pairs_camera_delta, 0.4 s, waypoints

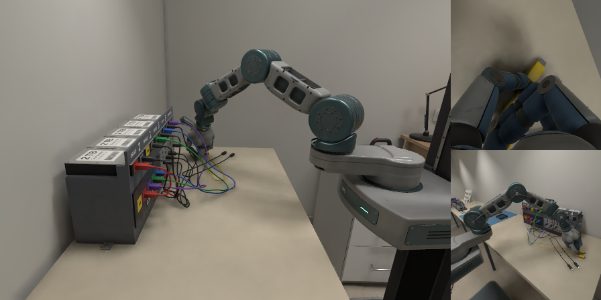R -119 13 1230, -19 66 73, 95 -6 30, 0, tips 0 -8 156, -23 0 95, 0 10 156, 16 0 125. Base. Camera 434, 3 -94 -33

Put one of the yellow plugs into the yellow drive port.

position x=+5 y=-14 z=-5 rotation rx=-0.2 ry=+0.1 rz=-0.2 thumb thumb_x=+0 thumb_y=+15 thumb_z=-9 index index_x=-1 index_y=+0 index_z=+3 middle middle_x=+0 middle_y=-18 middle_z=-13 ring ring_x=+4 ring_y=+0 ring_z=-5 | base forward=+0 left=+0 turn_left=+0.1
